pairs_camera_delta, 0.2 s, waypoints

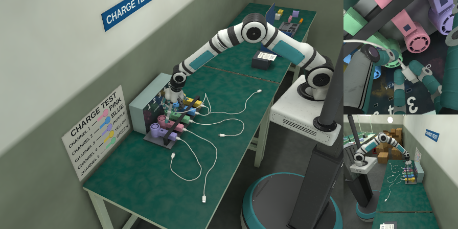R -5 -36 1701, -18 64 74, -85 -49 22, 25, tips 0 -19 146, 104 -34 137, 15 15 147, -15 15 148, -106 -34 135. Base. Camera 1218, -7 -76 -65

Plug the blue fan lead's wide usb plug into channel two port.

position x=-22 y=+10 z=+3 rotation rx=+0.0 ry=-0.1 rz=+0.1 thumb thumb_x=+0 thumb_y=-1 thumb_z=+0 index index_x=+4 index_y=-2 index_z=-5 middle middle_x=-4 middle_y=+4 middle_z=+1 ring ring_x=+5 ring_y=+3 ring_z=+0 little little_x=-7 little_y=-3 little_z=-6
